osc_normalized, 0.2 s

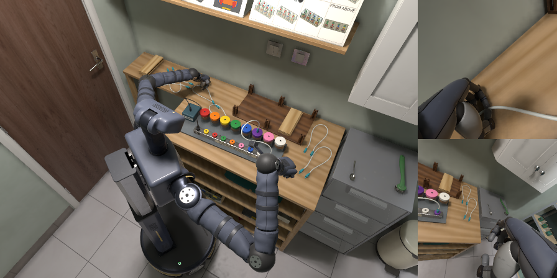R 419 -323 1227, 0 0 -100, 100 0 0, 15, tips 17 26 107, 17 68 108, 6 44 74, -10 40 66, -22 39 60. L 588 586 861, 0 0 -100, -91 -40 0, 0, tips 18 -37 107, 20 -51 108, 7 -45 63, -10 -43 56, -22 -41 51. Base. Camera -63 -646 2204, 27 51 -81, 86 -50 -3

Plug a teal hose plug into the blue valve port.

[0.000, 0.000, 0.000, 0.000, 0.000, 0.000, 0.68, 0.000, 0.000, 0.000, 0.000, 0.000, 0.000, 0.000, 0.000, 0.000, 0.000, 0.000, 0.000, 0.000, 0.000, 0.000, 0.000, 0.000, 0.000, 0.000, 0.000, 0.000, 1.00, -0.005, 0.089, 0.029, -0.019, -0.105, 0.029, 0.000, 0.003, 0.032, 0.003, 0.012, 0.037, -0.001, 0.004, 0.017, 0.000, 0.000, 0.000]
